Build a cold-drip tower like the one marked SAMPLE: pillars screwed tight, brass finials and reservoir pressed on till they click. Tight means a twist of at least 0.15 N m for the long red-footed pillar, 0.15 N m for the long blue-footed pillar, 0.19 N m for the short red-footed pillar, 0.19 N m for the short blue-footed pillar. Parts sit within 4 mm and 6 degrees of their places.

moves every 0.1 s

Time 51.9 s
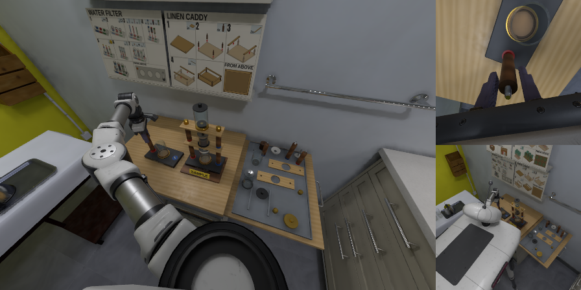C547 R405640392500600500534500406034e432576306 E504547

R500500500500443500500
R500500500500443500500
R500500500500442500500
R500500500500442500500
R500500500500443500500
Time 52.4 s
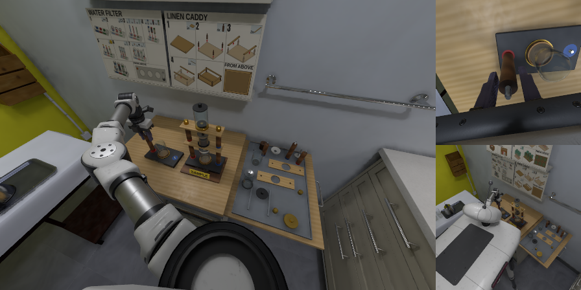C547 R405640392500600500599500486034e432576306 E504547

R500500500500443500500
R500500500500443500500
R500500500500443500500
R500500500500443500500
R500500500500443500500
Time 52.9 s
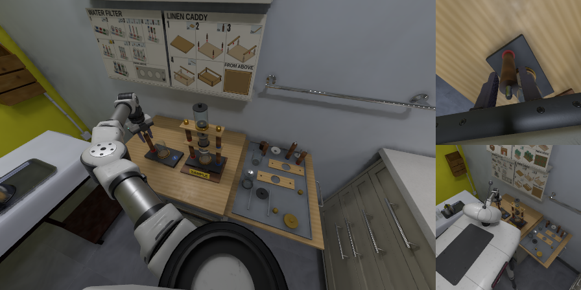C547 R405640392500600500559500581034e432575306 E504547

R500500500500443500500
R500500500500443500500
R500500500500443500500
R501500500500443500500
R501500500500443500500
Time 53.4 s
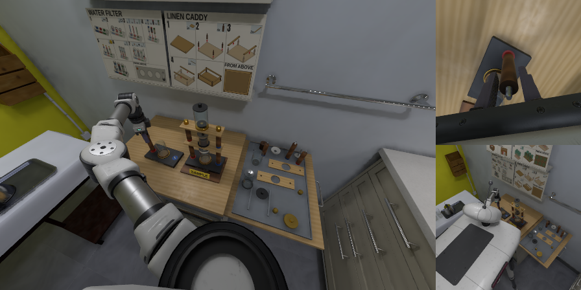C547 R405640392499600500457500590034e432574306 E504547

R500500500500443500500
R499500500500443500500
R500500500500446499496
R500500500500466499500
R500500500500488500500
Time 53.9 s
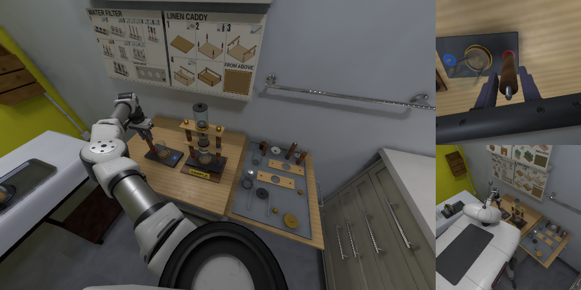C547 R405640392500600500402500520030e432573306 E504547

R500500500500499500496
hold
R500500500500500500496
hold
R500500500500500500496
hold
R500500500500500500496
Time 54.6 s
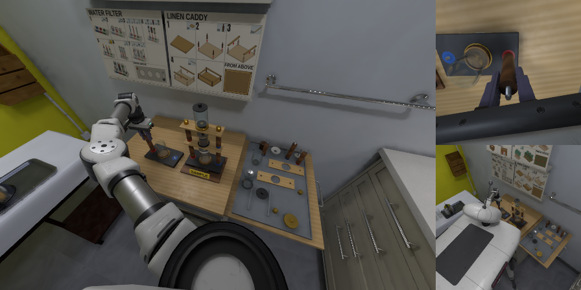C547 R405640392500600500402500518024e432573306 E504547

R500500500500504501500
R500501500500524501500
R500503500500546500500
R500503500500555500500
R500503500500557501500
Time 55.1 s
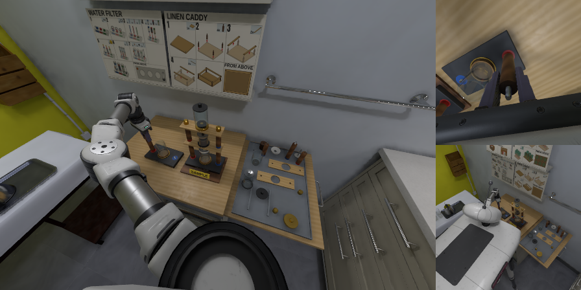C547 R405640392500600500420500560024e432574306 E504547

R500503500500557500500
R500503500500558500500
R500503500500558501500
R500503500500557500500
R500503500500557500500
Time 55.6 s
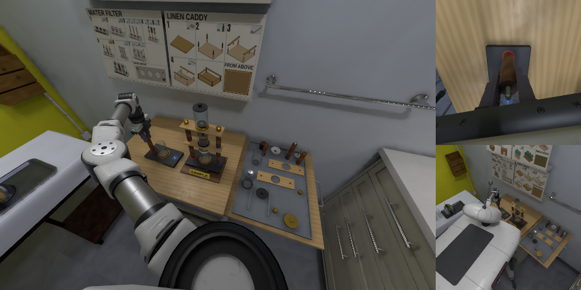C547 R405640392500600500525500597024e432575306 E504547

R501503499500558500500
R500503499500558500500
R500503499500557500500
R500503499500557500500
R500503499500557500500
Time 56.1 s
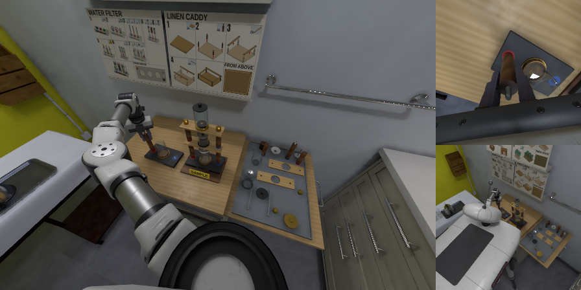C547 R405640392500600500597500524024e432576306 E504547

R500503499500557500500
R500503499500558500500
R500503499500558500500
R500503499500557500500
R500503499500557500500
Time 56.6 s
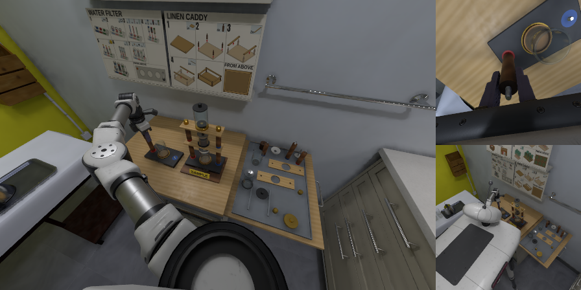C547 R405640392499600500567500426024e432576306 E504547

R500503499500557500500
R500503499500558500500
R500503500500558500500
R500503500500557500500
R500503500500557500500
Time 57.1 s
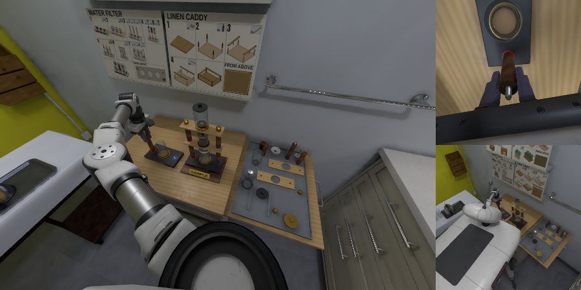C547 R405641392499600500466500406024e432577306 E504547

R500503500500557500500
R500503500500554500500
R500503500500534500500
R500503500500512500500
hold
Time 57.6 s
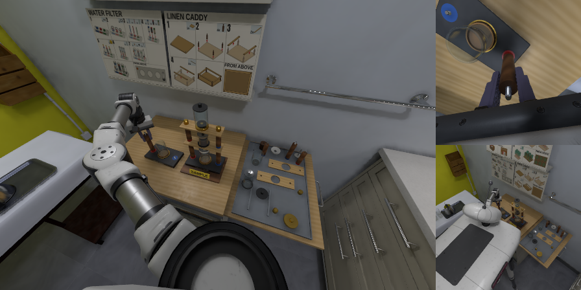C547 R405641392499600500412499452024e432577306 E504547

hold
R500502500
R500500500500500500514
R500500500500500500510
hold
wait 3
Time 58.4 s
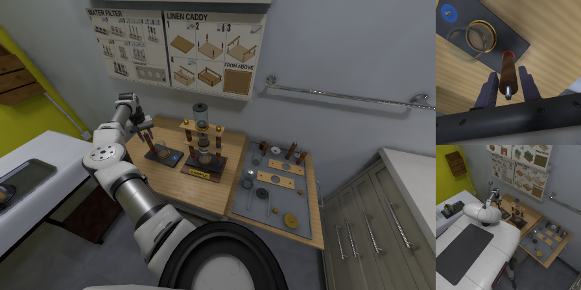C547 R405641392499600500412499452034e431577306 E504547

R500500500500496500500
R500500500500476500500
R500500500500454500500
R500500500500445500500
R500500500501443500500
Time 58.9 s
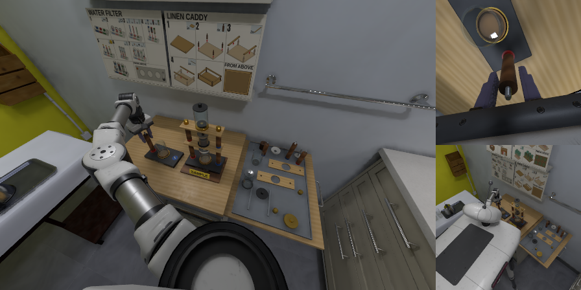C547 R405641392499600500451499413034e432577306 E504547

R500500500501443500500
R500500499500443499500
R500500500500443499500
R500500500500443500500
R500500500500443500500
